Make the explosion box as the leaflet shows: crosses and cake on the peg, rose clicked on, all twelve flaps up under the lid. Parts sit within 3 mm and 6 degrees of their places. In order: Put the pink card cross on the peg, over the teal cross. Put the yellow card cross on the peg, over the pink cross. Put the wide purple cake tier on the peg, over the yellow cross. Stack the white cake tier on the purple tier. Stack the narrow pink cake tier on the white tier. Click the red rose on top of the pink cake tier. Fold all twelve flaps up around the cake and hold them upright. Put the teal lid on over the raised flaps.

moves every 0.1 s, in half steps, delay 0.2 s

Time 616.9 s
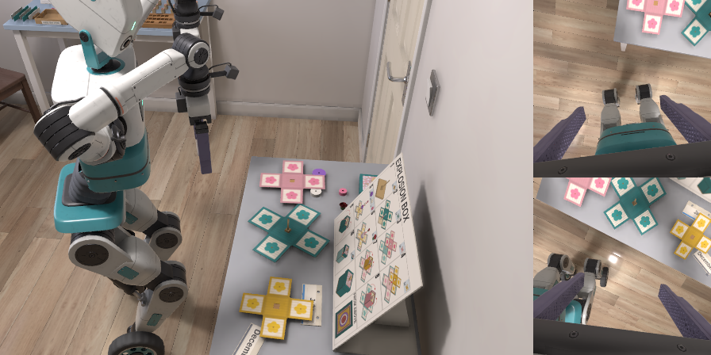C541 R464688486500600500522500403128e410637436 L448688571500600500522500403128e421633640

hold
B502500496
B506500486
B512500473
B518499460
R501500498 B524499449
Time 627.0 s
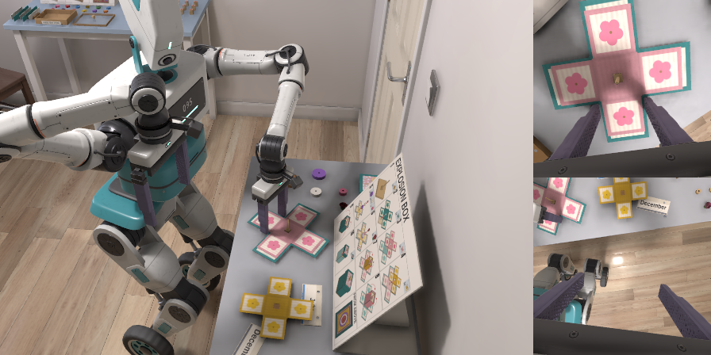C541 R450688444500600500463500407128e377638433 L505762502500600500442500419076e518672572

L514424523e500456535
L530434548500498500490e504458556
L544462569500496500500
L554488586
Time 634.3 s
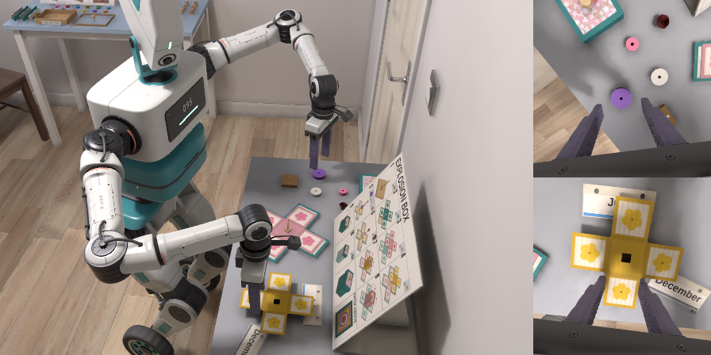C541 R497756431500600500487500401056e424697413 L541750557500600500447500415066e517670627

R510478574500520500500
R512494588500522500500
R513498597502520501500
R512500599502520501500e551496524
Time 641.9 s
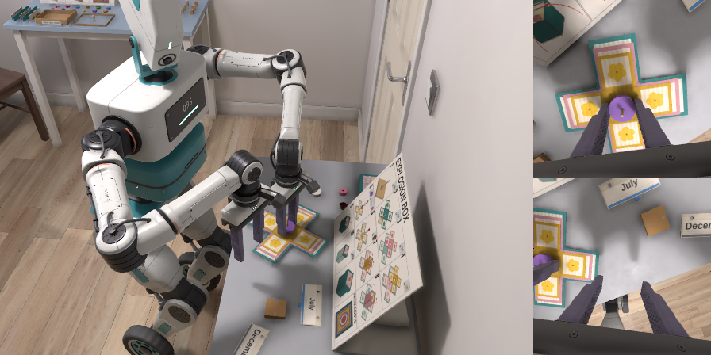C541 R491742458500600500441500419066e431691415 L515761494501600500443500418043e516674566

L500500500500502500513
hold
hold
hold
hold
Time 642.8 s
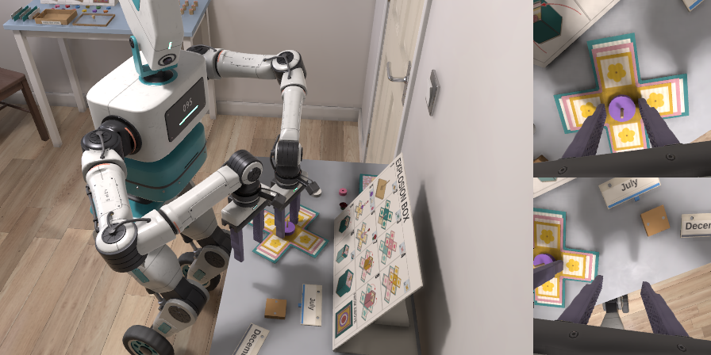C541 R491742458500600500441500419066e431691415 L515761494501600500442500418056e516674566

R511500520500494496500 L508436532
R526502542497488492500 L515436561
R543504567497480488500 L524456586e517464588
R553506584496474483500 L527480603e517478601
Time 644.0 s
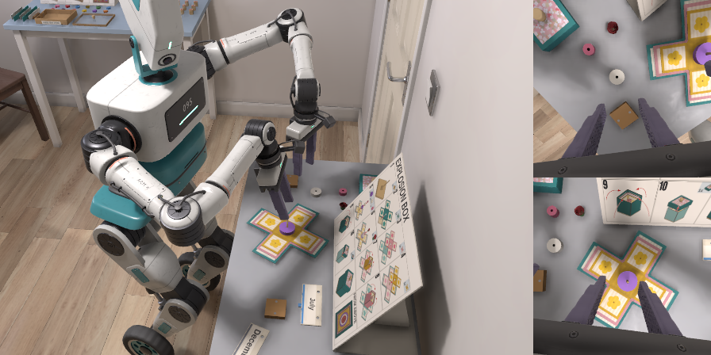C541 R518745501529596501486505401056e462692437 L530744547501600499442500418056e518664621

R557504594498472480500 L528494608
R558502593498472480500 L527494605e457514580
R555502589498470480500 L523496588
R548504580497472481500 L516496564
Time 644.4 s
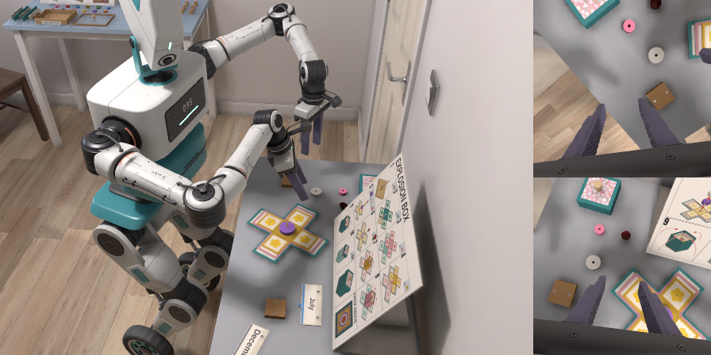C541 R531746522542591506509503400056e471693450 L536743570501600499442500418056e510668641

R535514556498482488500 L510498533
R520522530
R509518510501498498500 L501500498
hold
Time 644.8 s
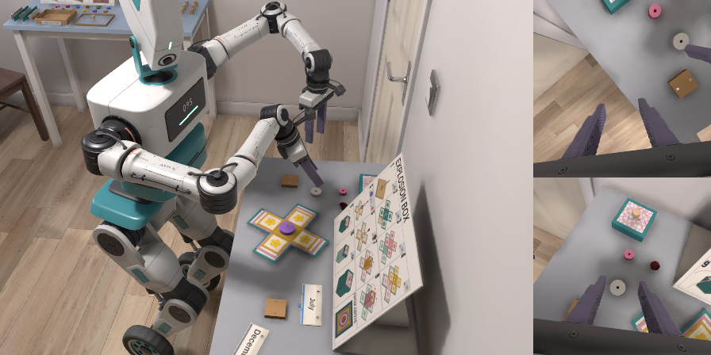C541 R539748534548587511522500403056e475693458 L539742579501600499442500418056e506671647

hold
R500500500
R500504500 L500500500
R502518501
R502536501
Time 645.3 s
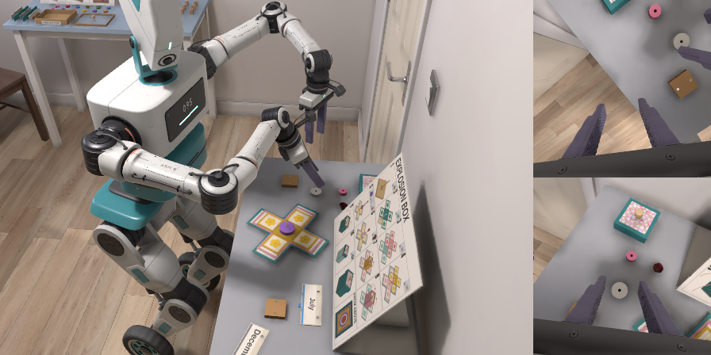C541 R539749535548587511523500403056e475695460 L539742578501600500442500418056e506670646

R502548501
R502550501
R500544500
R500530500
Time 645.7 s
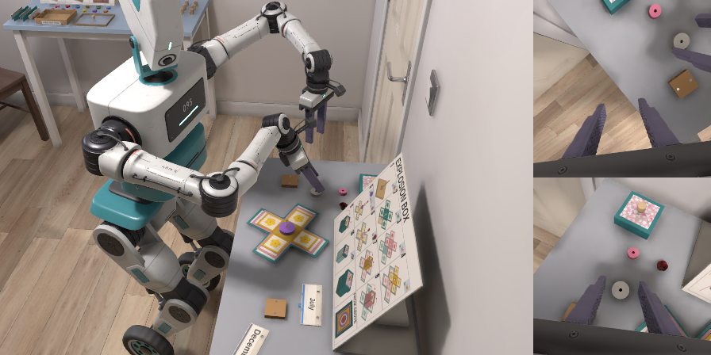C541 R540757535548587511523500403056e475699460 L539742578501600500442500418056e506670647

R500516500
hold
hold
R500500500500500500473
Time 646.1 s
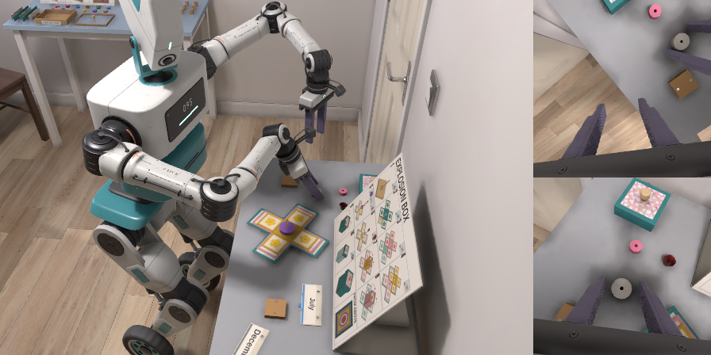C541 R540763535548587511523500403056e474701460 L539742578501600500442500418056e506670647

hold
hold
hold
hold
hold
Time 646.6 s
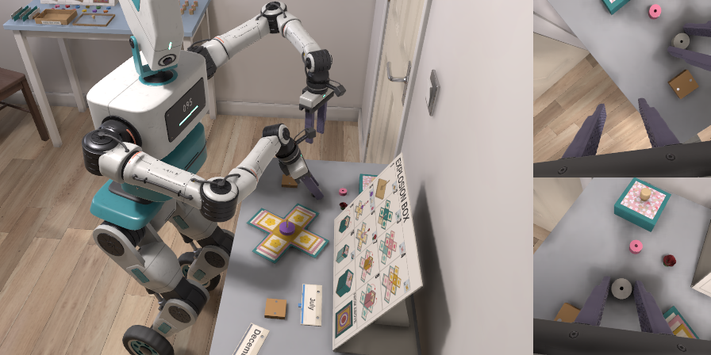C541 R540763535548587511523500403033e474701460 L539742578501600500442500418056e506670647

hold
R500500500500500500494
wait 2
R500480500 L507502483499498502490
R501458498 L518504464
R497434492 L529506443500498500500
R490424483 L536508426
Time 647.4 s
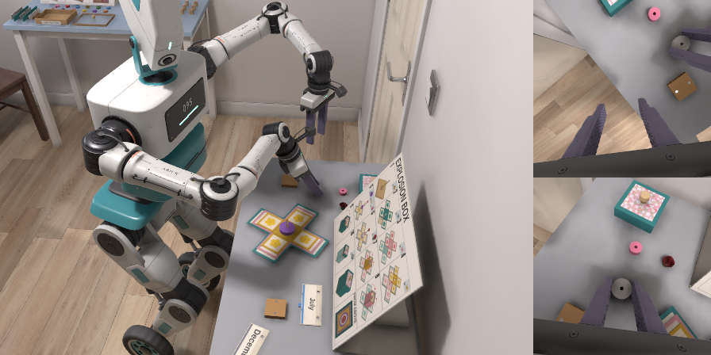C541 R540759535549587511523500403033e475699460 L540743575500600500443500418048e508670643

R477436457500502500500 L538510416500496500500
R464462432e470486433 L541510415
R457484418500502500500e457500418 L541508415501496498500
R454496415499504502500e452504420 L541508415
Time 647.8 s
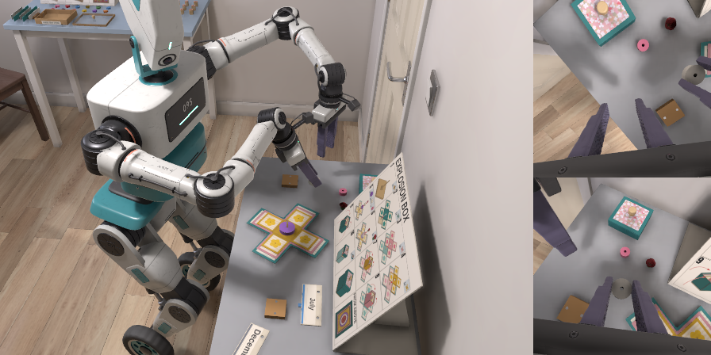C541 R535746527549586511522500402033e471693451 L548745558499600500445500417046e517668625

R452502414499504502500 L540510417498496499500
R452502414 L537512424
R454500415499502502500 L526518446
R456502420499504502500 L515526470
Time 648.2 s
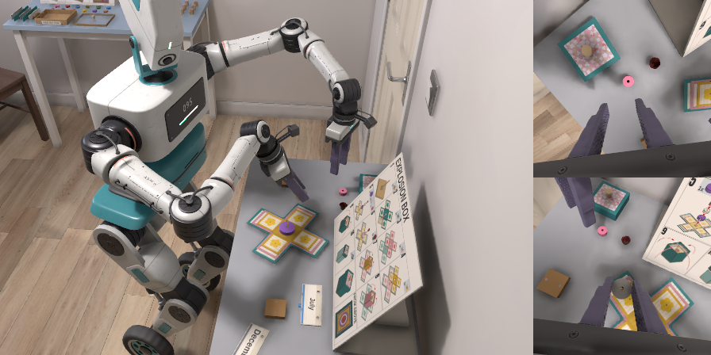C541 R525745508549586510520500402033e459693434 L557747540499600500447500415046e522670606

R467508440 L509520489
R479512463
R489510480
hold
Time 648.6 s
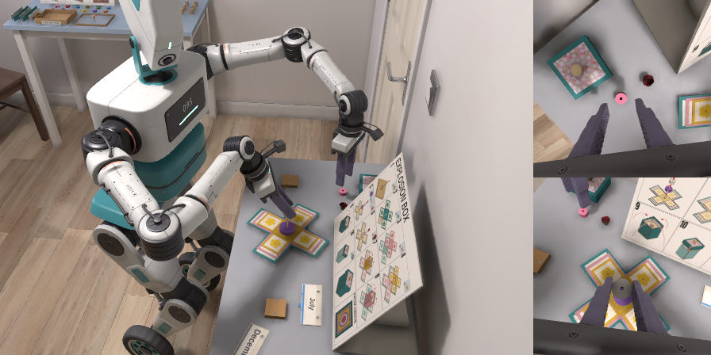C541 R517746495549587509518500402033e447694423 L559751535500600500447500415046e523672601

hold
hold
R502508501 L502518501
R502518501 L502536501e502510496
R502526501 L502550501
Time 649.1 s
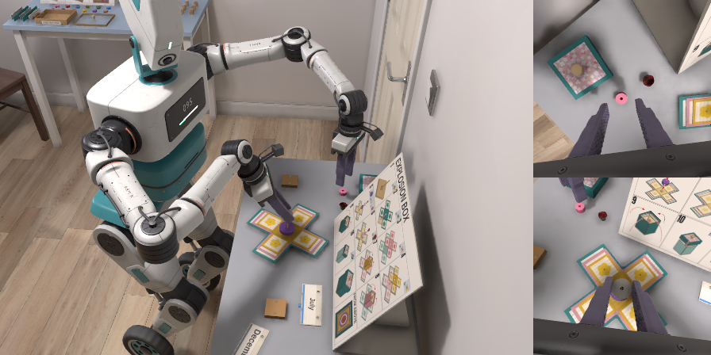C541 R517747494549587509518500402033e446694423 L559751536500600500447500415046e523673601

R502528501 L500550500
R500534500 L500544500
R500536500 L500532500
R500524500 L500516500
